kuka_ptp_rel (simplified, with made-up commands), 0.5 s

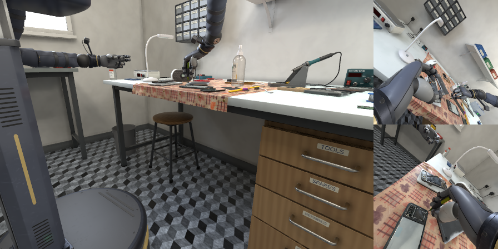R joints 87 28 -129 65 -8 38 82, 591 -112 817, 2 17 -98, 14 97 17, 3, tips 13 38 124, 24 57 125, 5 54 123, -10 43 56, -22 42 51. L joints -17 27 7 103 121 -36 -3, 470 231 905, 29 -96 0, -96 -29 0, 35, tips 15 -22 124, 24 -72 125, 6 -72 125, -10 -40 66, -22 -39 59. Torso joints 703. Base. Camera -222 -693 856, 77 56 -29, 59 -81 0

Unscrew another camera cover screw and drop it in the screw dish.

R: GRIP(21.5)
R: SET_thumb({thumb_x 0.4, thumb_y -14.8, thumb_z 1.8})
R: SET_index({index_x 0.7, index_y 11.2, index_z 1.3})
R: SET_middle({middle_x 0.0, middle_y 10.8, middle_z 1.4})
R: SET_ring({ring_x 0.1, ring_y -0.8, ring_z 3.1})
R: SET_little({little_x -0.3, little_y -1.1, little_z 1.4})
L: GRIP(34.6)
